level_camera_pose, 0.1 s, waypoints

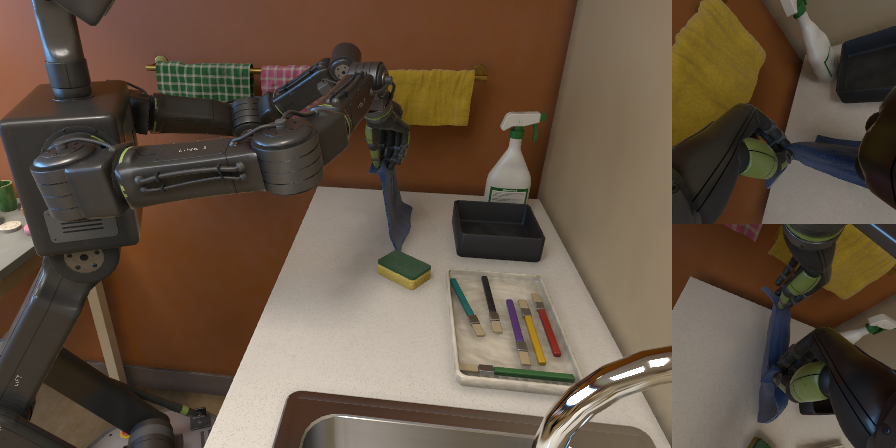R 96 382 1026, 0 100 0, 49 0 87, 0, tips 18 45 123, 21 60 127, 4 53 125, -12 48 122, -27 49 109. L 120 381 1161, 1 100 1, -86 1 -51, 0, tips 15 -44 122, 17 -60 125, 3 -57 124, -13 -54 122, -28 -56 109. Base. Camera 1483, 0 46 89, 100 0 0
R524595506500600500549500587000t500500500i500500500m500500500r500500500l500500500 L530595540501600501414501449000t500500500i500500500m500500500r500500500l500500500 B500500500

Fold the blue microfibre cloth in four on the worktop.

R523590507499600499549501587000t503531482i498474488m501490495r500501500l499501500 L529590541500600501414501448000t505469483i503520492m501508496r500498500l500499500
